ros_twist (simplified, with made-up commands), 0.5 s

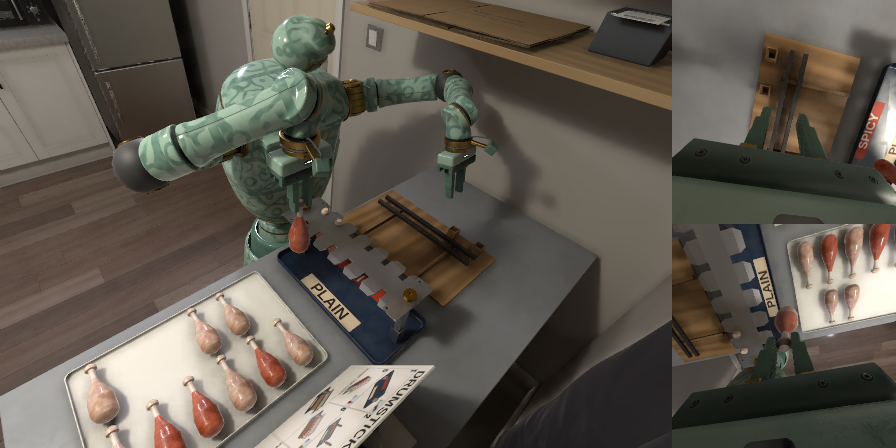R 450 -235 325, 0 -1 -100, -2 -100 1, 21. L 544 231 196, 26 -1 -97, -2 -100 0, 36. Base. Camera 865 -545 754, -52 52 -68, 66 75 6

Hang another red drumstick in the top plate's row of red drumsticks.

right_twist: {linear: {x: 0.036, y: 0.239, z: 0.002}, angular: {x: 0.00, y: 0.00, z: 0.00}}
right_gripper: {position: 0.018}
left_twist: {linear: {x: 0.000, y: 0.000, z: 0.000}, angular: {x: 0.00, y: 0.00, z: 0.00}}
left_gripper: {position: 0.036}
cmd_vel: {linear: {x: 0.000, y: 0.000}, angular: {z: 0.000}}
